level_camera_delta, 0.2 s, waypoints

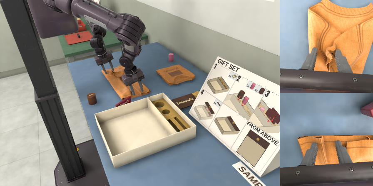R -75 680 1087, 17 98 7, -91 18 -37, 40. L -266 666 1349, 19 98 8, 91 -21 37, 40. Base. Camera 706, -5 54 84, 100 9 0

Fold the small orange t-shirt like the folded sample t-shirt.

R484499494497500507500 L489500495496500506500 B500500500
